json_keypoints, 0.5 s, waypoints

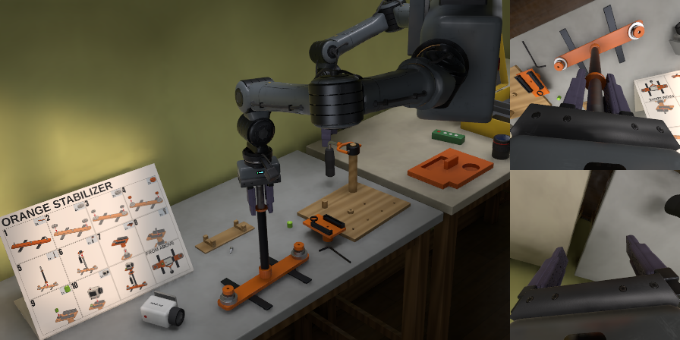R 395 -309 104, 0 0 -100, 0 100 0, 94. L 421 368 221, 0 0 -100, 89 46 0, 31. Base. Camera -32 1708 1049, 29 -84 -46, -95 -30 -6
{"right": {"points": [395.0, -308.9, 223.9, 394.9, -365.9, 103.9, 394.9, -251.9, 103.8]}, "left": {"points": [421.1, 368.0, 341.5, 443.7, 379.6, 221.5, 398.6, 356.1, 221.5]}, "base": [0.0, 0.0, 0.000]}

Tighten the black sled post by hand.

{"right": {"points": [395.1, -308.8, 224.1, 395.1, -365.9, 104.2, 395.1, -251.9, 104.1]}, "left": {"points": [420.9, 368.6, 340.3, 429.1, 362.8, 220.3, 412.4, 373.9, 220.3]}, "base": [0.0, 0.1, 0.000]}
